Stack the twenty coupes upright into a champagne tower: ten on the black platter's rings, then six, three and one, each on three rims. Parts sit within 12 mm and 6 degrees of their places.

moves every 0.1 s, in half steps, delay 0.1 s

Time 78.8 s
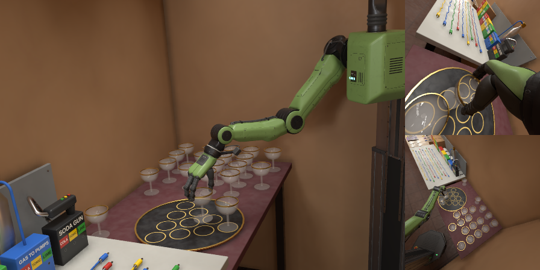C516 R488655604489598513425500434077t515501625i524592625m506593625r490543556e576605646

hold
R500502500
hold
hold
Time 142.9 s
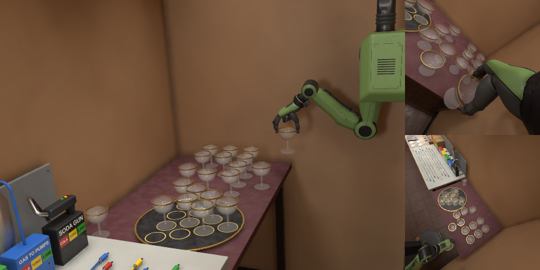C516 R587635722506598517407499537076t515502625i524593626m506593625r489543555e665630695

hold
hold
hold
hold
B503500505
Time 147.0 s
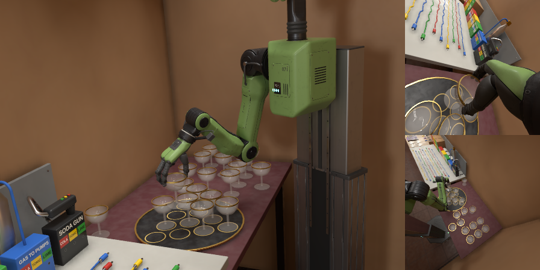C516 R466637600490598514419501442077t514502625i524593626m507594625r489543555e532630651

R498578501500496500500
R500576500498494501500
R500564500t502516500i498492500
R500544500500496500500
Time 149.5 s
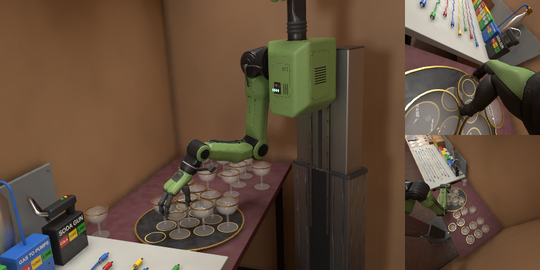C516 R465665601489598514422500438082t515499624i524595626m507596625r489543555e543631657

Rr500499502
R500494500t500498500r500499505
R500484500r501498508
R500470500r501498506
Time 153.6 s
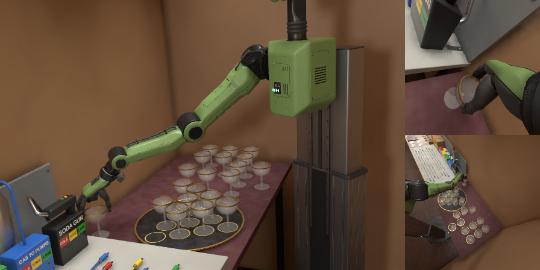C516 R391667610496599517403500475076t515503625i524594626m506594625r490540562e483600633

R502486499t500515500i499493501m500492500r500501497
R504474500500502500500
R512466497r500501497
R532466491
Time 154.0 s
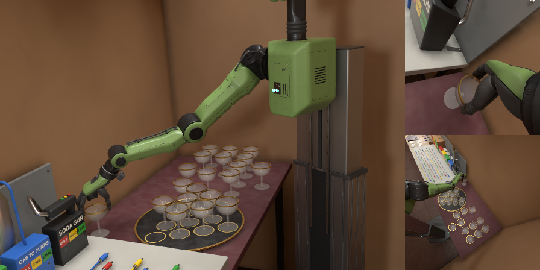C516 R391664610496599517403500475076t516503625i524594626m506594625r490541559e484602634

R554472485500498500500
R573476480500496500500r500501499
R582476477500492500500
R576480478500492500500
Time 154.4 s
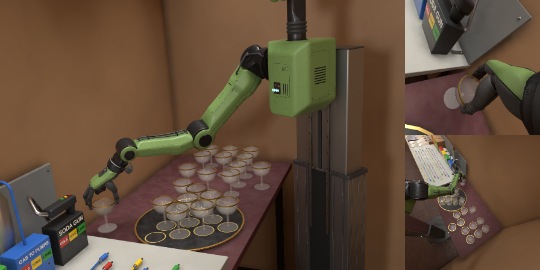C516 R401658607495598517403500474076t516503625i524594626m506594625r490542556e492611640

R562486482500492500500
R543490485499494498500
R526494489501496497500
R510496494
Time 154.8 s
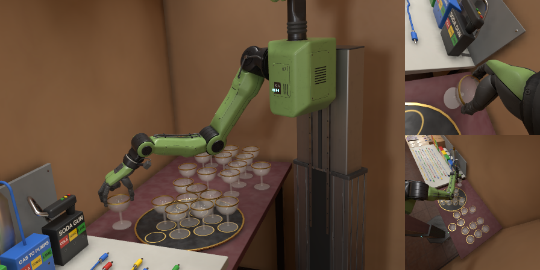C516 R415655604494598516405499469076t516503625i524594626m506594625r490543556e501618644

hold
hold
hold
hold
B499500495
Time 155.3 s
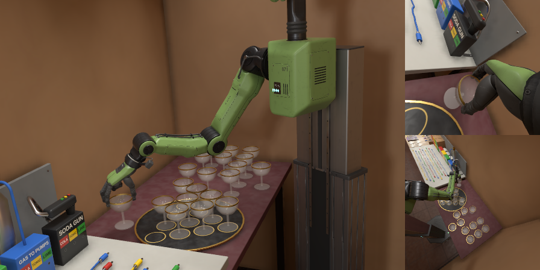C516 R416654603495598517405500468076t516503625i524594626m506594625r490543556e502618644

B496500481
R501500502 B492500462
R503498505 B489500449
R504498507 B488501448
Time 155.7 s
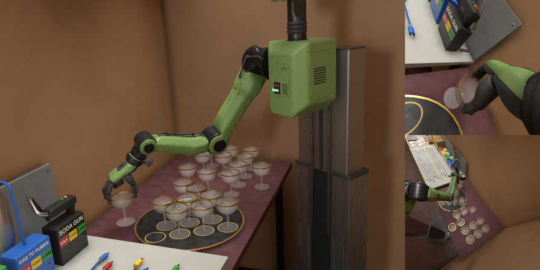C516 R416655613496598517404501474076t516503625i524594626m506594625r490543556e505618650

B490500457
B495500475
R497500492
R496500493
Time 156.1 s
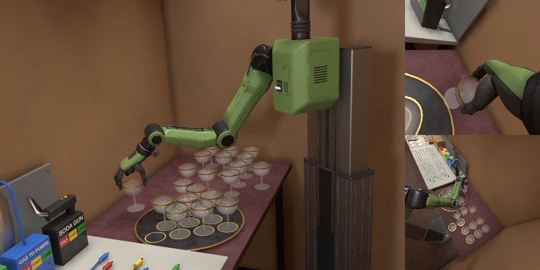C516 R421654638498598517401500486076t515503625i524594626m506594625r490543556e513618662

hold
hold
hold
hold
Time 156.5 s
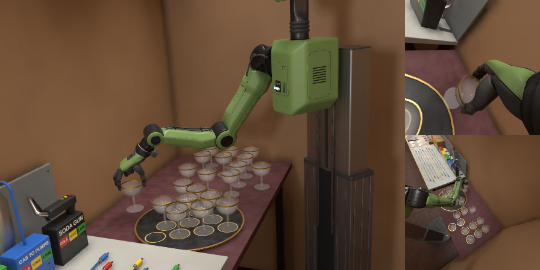C516 R421655637498598517401500486076t515503625i524594626m506594625r490543556e512618662

hold
R499500491500498500500
R498498482500494500500
R499498465500488500500
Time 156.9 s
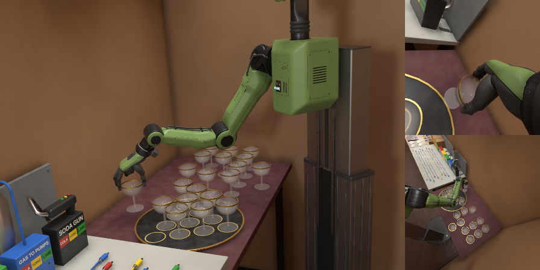C516 R421655637498598517401500485076t515503625i524594626m506594625r490543556e512618662

R500498448500482500500
R508500422500474500500
R518500404500468500500
R536500399498466501500
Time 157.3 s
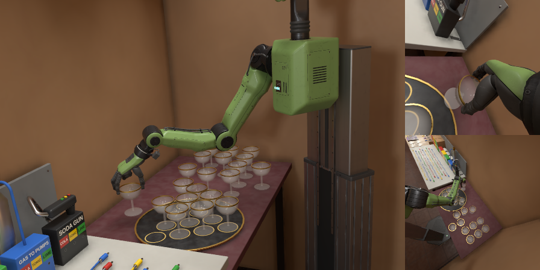C516 R421654626496598517404501472076t515503625i524594626m506594625r490543556e512619655

R551498404498466501500
R567500415500468500500
R576500429500470500500
R570508446499476498500
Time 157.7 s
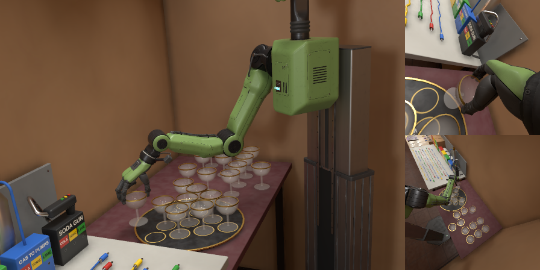C516 R431654606491598515414500449076t515503625i524594626m506594625r490543556e519622644

R556516465499482498500
R533522482500490500500
R514522492
hold
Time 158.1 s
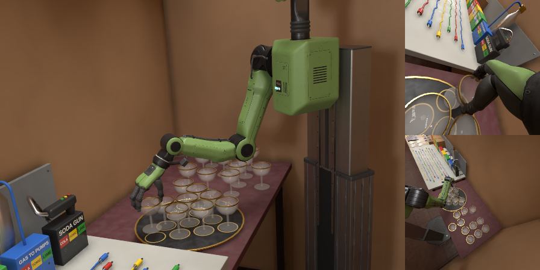C516 R443657598489598514422500438076t515503625i524594626m506594625r490543556e528626640

R501504497
hold
R502498499500500500500
R500500500
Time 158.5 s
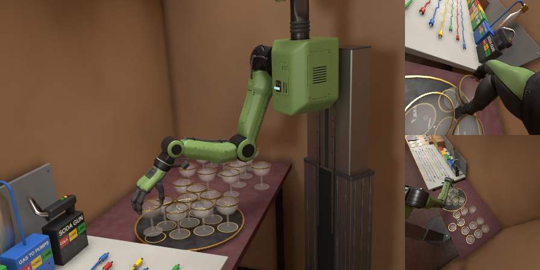C516 R443659597489598514422500438076t515503625i524594626m506594625r490543556e529626640

R502508499
R503516501500498500500
R503520501
R502518499
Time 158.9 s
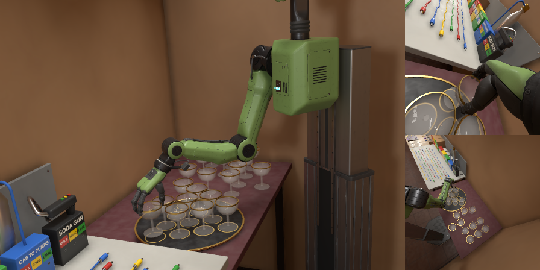C516 R443661597489598514422500437076t515503625i524594626m506594625r490543556e530626640

R500514500500500500500
R500512500
R500508500
R500506500t499511501i499494501m500494500
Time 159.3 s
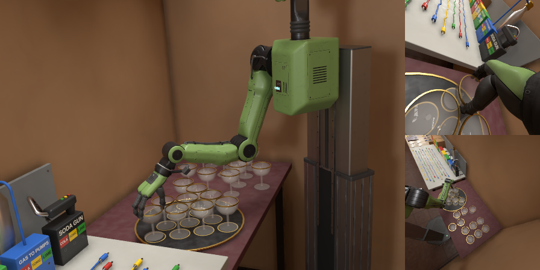C516 R443665597489598514422500437076t515503625i524594626m506594625r490543556e530626640

Rt500504500i500498500m500498500
R500502500t500499500i500501500m500501500
Rt500498500i500502500m500502500
Rt500497500i500504500m500504500
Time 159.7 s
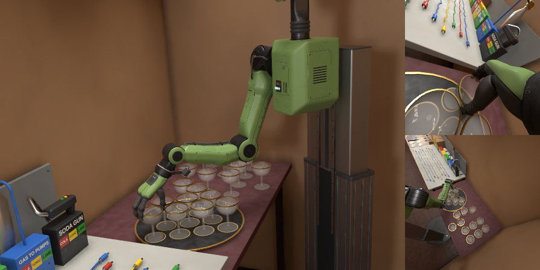C516 R443666597489598514422500437079t515501625i524595626m506595625r490543556e530626640

hold
Rt500498500i500501500m500503500
R500498500t500497500r500498505
R500492500i500501500r500497506
R500482500t500498500r500498507
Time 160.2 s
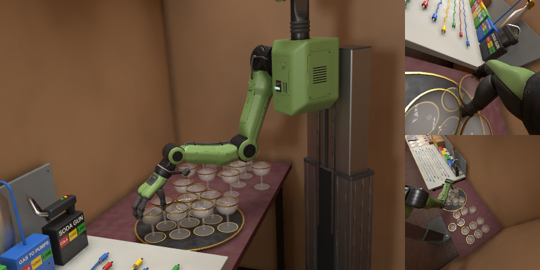C516 R443665597489598514422500437087t515496625i524598626m506599625r490541558e530626640

R501466502r500500505
R499452506500502500500t500497500i500502500m500502500r500500504
R493440519500508500500
R485438536499516498500m500502500
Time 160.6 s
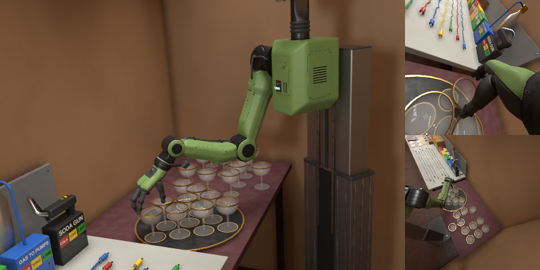C516 R443657598489598514421500438091t515494625i524600626m506600625r490540565e529626640

R477450554498526497500
R476470567496532498500
R477490573496536498500
R480500577496536498500
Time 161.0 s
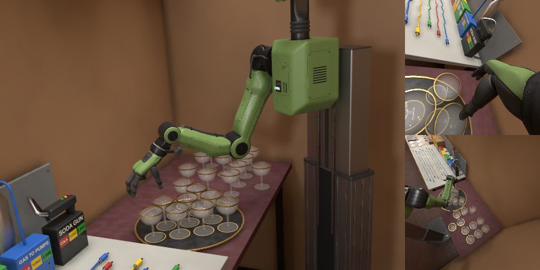C516 R439648610493599513411500455093t515493624i524601626m506601625r490540566e524625647

R481506575494536499500
R484510576494536499500
R488512576494536499500
R491512576494536499500
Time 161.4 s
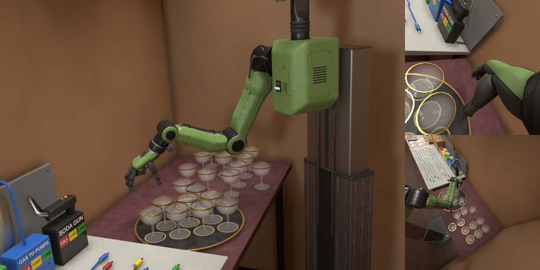C516 R435650626498599510402500481093t515493624i524601626m506601625r490540566e522624658

R495510574496536500500
R496508573496536500500
R498510572496536500500
R500510571496536500500
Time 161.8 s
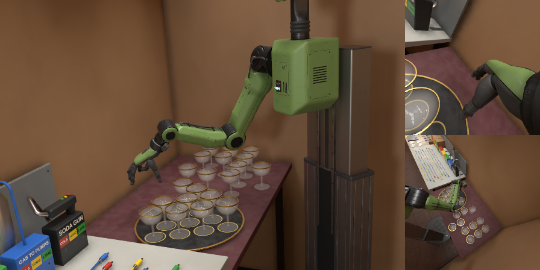C516 R434652642500600507400500508093t515493624i524601626m506601625r490540566e522622670

R504510571496536500500
R507508568496536500500
R510508565497536502500
R509506563497536502500
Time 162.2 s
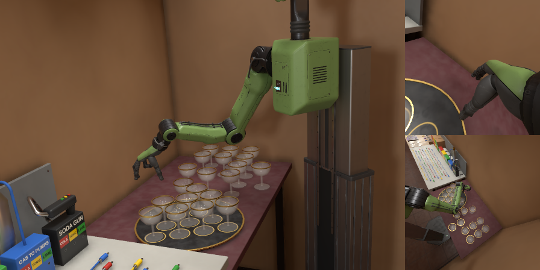C516 R435654656501600503406500535093t515493624i524601626m506601625r490540566e522620680

R510506562497536502500
R512508556498534501500
R510506543498526501500
R507502531500518500500
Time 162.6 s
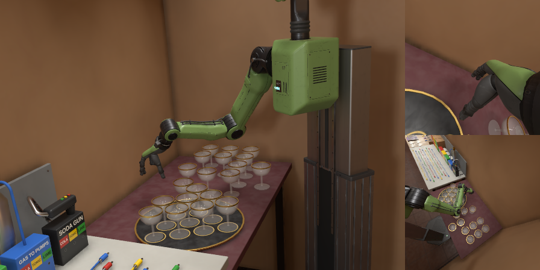C516 R437656669500600500418500558093t515493624i524601626m506601625r490540566e524617687

R504500514
R500500504500502500500
hold
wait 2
B495500493
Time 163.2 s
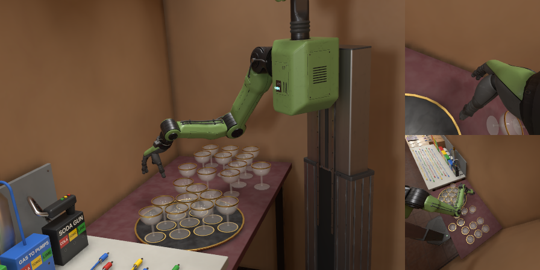C516 R438657671500600500422500562093t515493624i524601626m506601625r490540566e524616689

B486500480
R504498502500500500500 B475501464
R509496506 B466502451
B458502441
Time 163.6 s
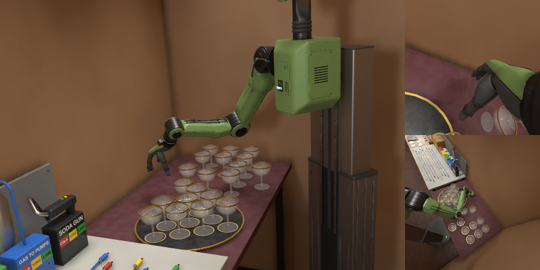C516 R445657681501600500425500566094t515493624i524601626m506601625r490540566e532616695

B452503435
B448503429
R502498499 B446504426
B447504426
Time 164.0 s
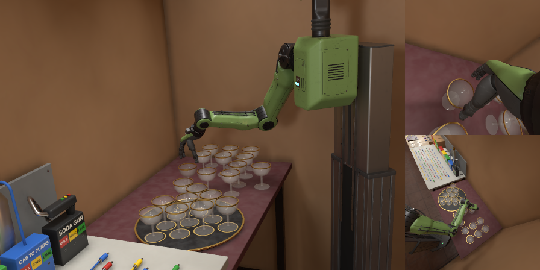C516 R478657716500600500440500580094t515493624i524601626m506601625r490540566e567616712

B450504430
B455503438
B460502447
B468502458
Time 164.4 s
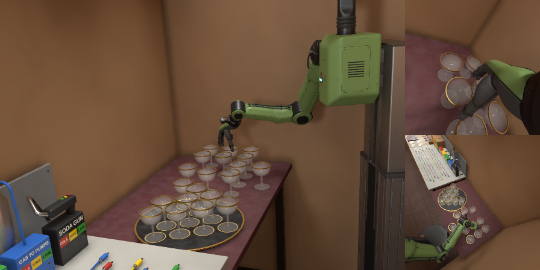C516 R522656746500600500458500591094t515493624i524601626m506601625r490540566e607616723

B478501470
R497500499 B489501484
R492502498
hold
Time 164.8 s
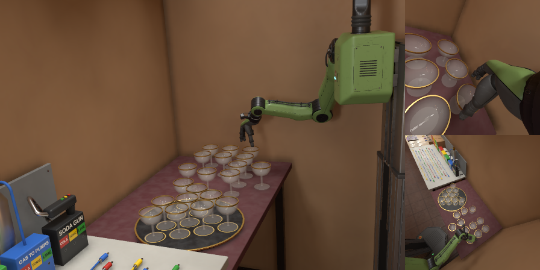C516 R544656756500600500467500594094t515493624i524601626m506601625r490540566e626616725

hold
R503498501
hold
hold
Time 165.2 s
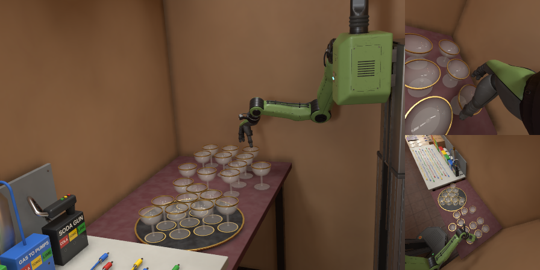C516 R542657755500600500467500594094t515493624i524601626m506601625r490540566e625616725

hold
hold
R503500501500502500500 B500500500
R509502504500504500500
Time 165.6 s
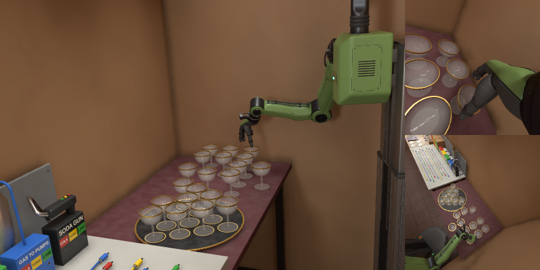C516 R543657755500600500467500594094t515493624i524601626m506601625r490540566e625616725

R513504506500508500500
R517506508500510500500
R516506507500508500500
R512504504500506500500
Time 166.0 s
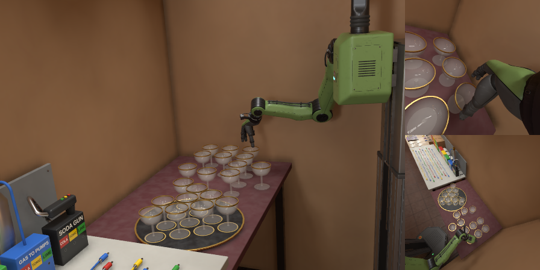C516 R545657757500600500472500596094t515493624i524601626m506601625r490540566e627616726

R507502503500504500500
hold
hold
hold
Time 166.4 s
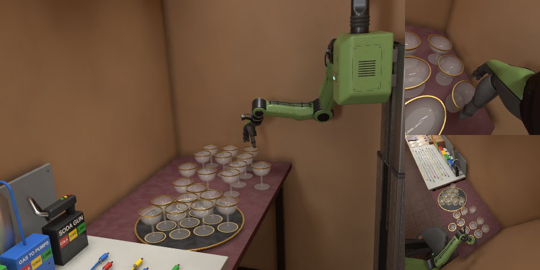C516 R547658757500600500475500597094t515493624i524601626m506601625r490540566e628616726

R500512500500496500500
R500524500500492500500
R500530500500490500500
R500528500500490500500t500504500i500497500m500496500
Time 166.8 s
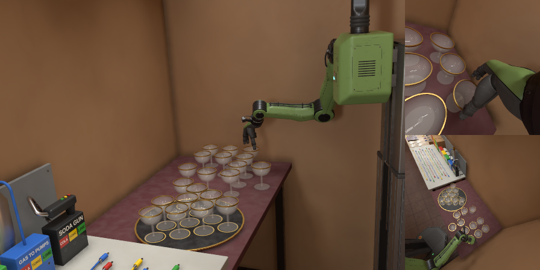C516 R547661758500600500471500596094t515493624i524601626m506601625r490540566e628616726

R500524500500490500500t500511500i500489500m500488500
R500518500500492500500t500511500m500488500
R500512500t500509500i500491500m500495500
R502510499500498500500t500504501i500503500m500499500
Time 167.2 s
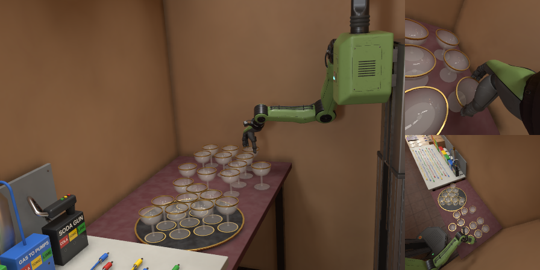C516 R547666758500600500465500594079t515499624i524592626m506594625r490540566e630617725

Rt500511502i499500501m500496500r500500498
Rt501517502i499496501m500492500r500500497
Ri499494501
Rt500516500i500493500m500490499r500500497
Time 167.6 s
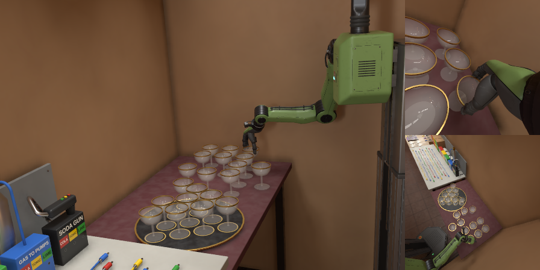C516 R547667757500600500464500593078t516502625i524594626m506594625r490540563e630617725

Rt500515500r500500497
R500496500500502500500
R500486500500504500500r500501497
R498470501501510502500
R500454500501516502500
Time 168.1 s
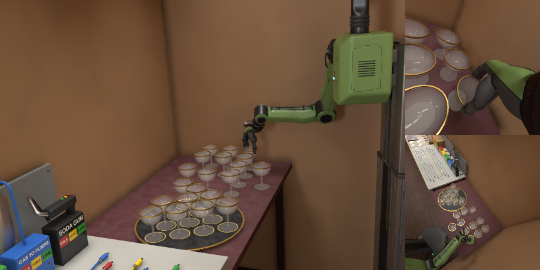C516 R547666758500600500466500594077t516501625i524593626m506594625r490540560e630617725

R497436499500522500500r500501498
R496418500500528500500
R488410507500528500500
R480410513499522498500t499515500r500501499
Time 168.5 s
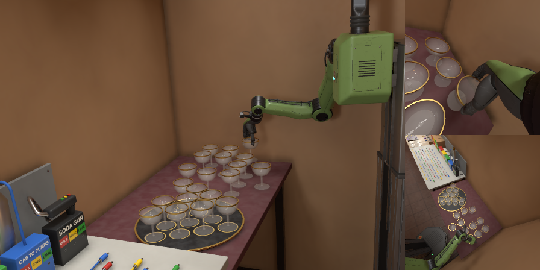C516 R547653758499600500481500598077t516501625i524593626m506594625r490542557e626615727

R473426517499514498500
R472444520
R477464517
R486478511
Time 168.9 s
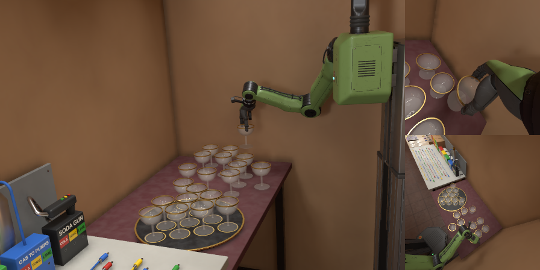C516 R541637761500600500493500600077t515501625i524593626m506594625r490543556e614610730

hold
R498496501
hold
hold
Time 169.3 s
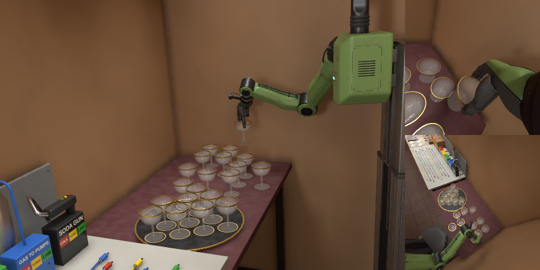C516 R539634763500600500492500600077t515501625i524593626m506594625r490543556e612609731

hold
B501500506
B502500516
B503500529
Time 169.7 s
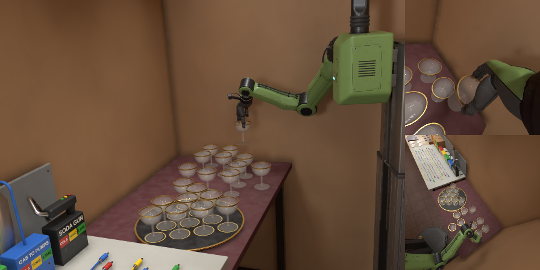C516 R538634762500600500491500600077t515501625i524593626m506594625r490543556e611609730

R498500497500498500500 B504500540
B505500550
R499498498 B506500558
R499498498 B507500565
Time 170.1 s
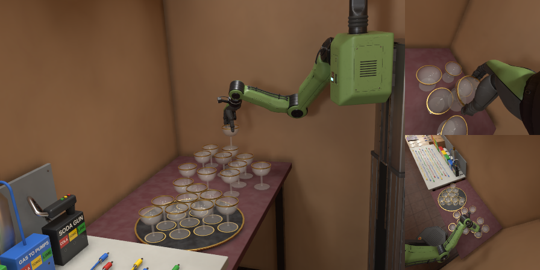C516 R520634746500600500478500597077t515501625i524593626m506594625r490543556e599609726

B507501571
B507501575
B508501577
B508501578
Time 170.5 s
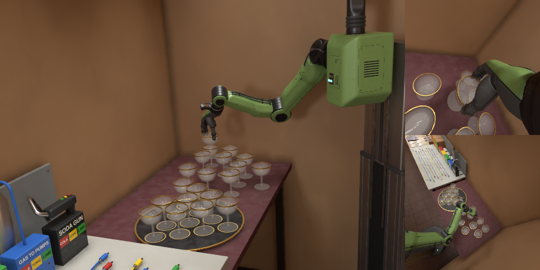C516 R495634716500600500457500590077t515501625i524593626m506594625r490543556e578609713

B508501577
Rt501515501m499491500r500501499 B508501574
B508501570
B506501564
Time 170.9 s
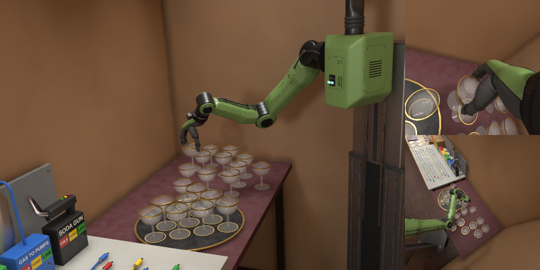C516 R477634679500600500438500578077t515501625i524593626m506594625r490543556e557609695

B505501555
B505500546
B504500536
B502500526
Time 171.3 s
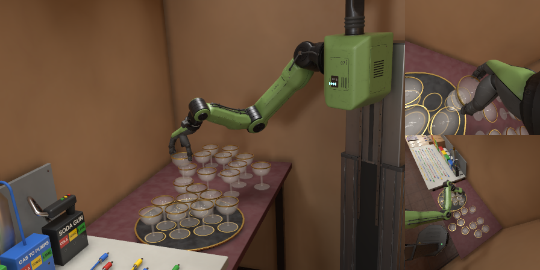C516 R469634651500600500426500567077t515501625i524593626m506594625r490544555e545609678

R501498502 B501500515
R502498503
hold
hold
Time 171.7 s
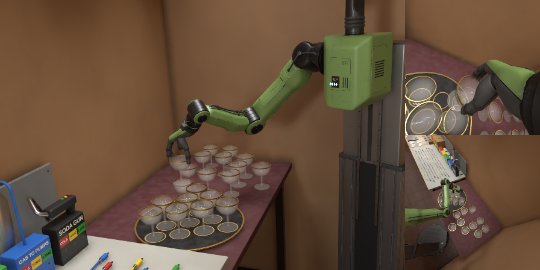C516 R468634645500600500424500564077t515501625i524593626m506594625r490544555e543609673

hold
R500498500500500500500
hold
Rt499515501
R502500499
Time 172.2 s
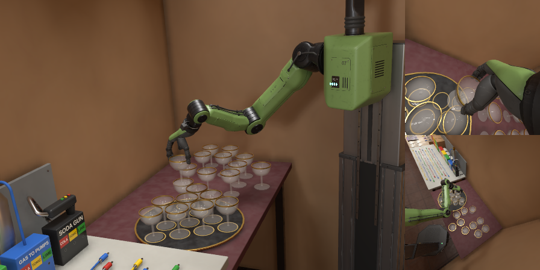C516 R468634645500600500424500565077t515501625i524593626m506594625r490544555e543609674

hold
hold
R495498496500498500500
R489498493500494500500
R475502487500486500500
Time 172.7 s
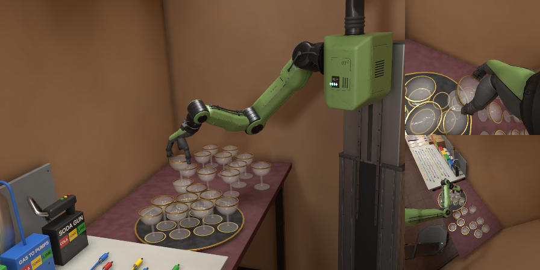C516 R468634645500600500423500564077t515501625i524593626m506594625r490544555e543609673

R466508479500480500500
R465524477500478500500
R468540480500478500500
R481562488499480503500
